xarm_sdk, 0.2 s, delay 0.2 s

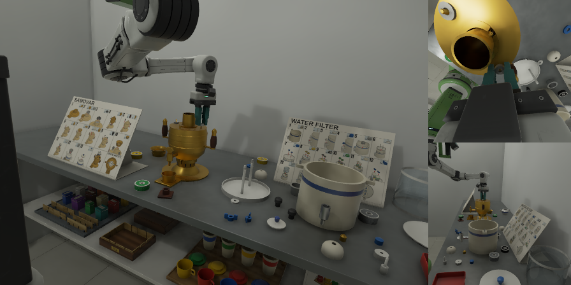R 768 141 237, 0 0 -100, 87 -49 0, 21. Base. Camera -165 -381 469, 86 42 -28, 46 -88 9
arm.set_servo_cartesian([768.0, 140.9, 237.4, 180.0, 0.0, 60.4])
arm.set_gripper_position(188)
base.move(0.0, 0.0, 0.0)

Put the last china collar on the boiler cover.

arm.set_servo_cartesian([768.4, 141.0, 227.3, 180.0, 0.0, 60.4])
arm.set_gripper_position(4)
base.move(0.0, -0.1, 0.0)
